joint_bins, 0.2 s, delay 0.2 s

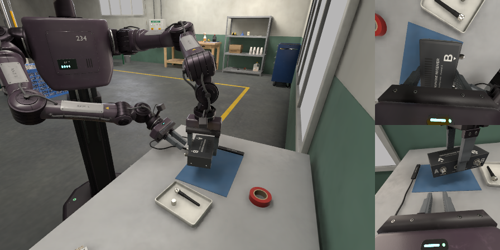R joints 55 -8 -99 75 6 -51 -106, 480 301 45, 69 53 -49, 61 -79 0, 26. L joints 100 35 -117 62 -75 17 75, 600 319 83, 0 0 -100, -67 -74 0, 75. Torso joints 698. Camera 1069 -7 457, -78 44 -44, 49 87 1

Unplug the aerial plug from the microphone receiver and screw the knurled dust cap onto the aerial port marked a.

127 142 152 131 96 132 131 60 128 128 128 128 128 128 128 150 128
